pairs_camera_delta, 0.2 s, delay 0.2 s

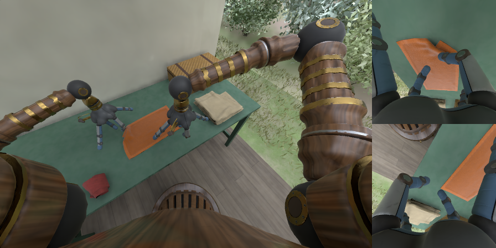R -20 29 663, -1 54 84, -39 -78 49, 36, tips 0 -28 179, 146 0 158, 0 28 179, -144 0 159. L -409 25 755, 19 62 77, -92 -17 36, 36, tips 0 28 179, 145 0 159, 0 -28 179, -146 0 157. Base. Head 0 56. Camera 1554, 0 -55 -83

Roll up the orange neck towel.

R: position x=-91 y=+41 z=-1 rotation rx=+1.4 ry=-1.2 rz=-0.5 grip=-1 thumb thumb_x=+0 thumb_y=+0 thumb_z=+0 index index_x=-1 index_y=+0 index_z=+1 middle middle_x=+0 middle_y=+0 middle_z=+0 ring ring_x=-2 ring_y=+0 ring_z=-2 | L: position x=-1 y=+9 z=+3 rotation rx=-2.0 ry=+9.0 rz=+7.6 grip=+1 thumb thumb_x=+0 thumb_y=+0 thumb_z=+0 index index_x=+1 index_y=+0 index_z=-1 middle middle_x=+0 middle_y=+0 middle_z=+0 ring ring_x=+0 ring_y=+0 ring_z=+0 | base forward=+0 left=+0 turn_left=+0.0
